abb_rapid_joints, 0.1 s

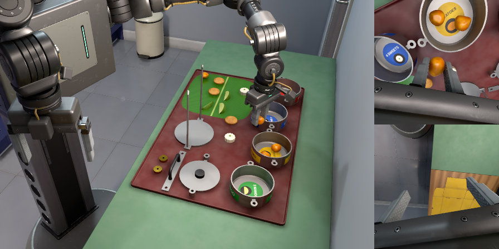R joints 147 30 -126 117 -65 41 -139, 441 -240 362, 0 0 -100, 76 65 0, 110. L joints 102 45 -116 90 -73 9 -58, 548 393 104, 0 0 -100, -21 -98 0, 28. Torso joints 739. Base. Camera 950 -485 867, -48 60 -64, 78 63 1
T_ROB_R: MoveAbsJ [147.1,29.9,-125.6,117.4,-65.4,40.8,-139.3], vmax, fine, tool0;
T_ROB_R: g_MoveTo 110.0;
T_ROB_L: MoveAbsJ [102.3,45.3,-116.0,89.9,-72.9,8.8,-58.4], vmax, fine, tool0;
T_ROB_L: g_MoveTo 28.2;
Set_torso [739.2];
Set_base [0.0,0.0,0.0];

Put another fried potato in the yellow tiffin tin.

T_ROB_R: MoveAbsJ [147.2,29.9,-125.5,117.5,-65.4,40.9,-139.1], vmax, fine, tool0;
T_ROB_L: MoveAbsJ [100.5,39.3,-115.6,81.4,-72.4,10.5,-59.4], vmax, fine, tool0;
T_ROB_L: g_MoveTo 27.1;
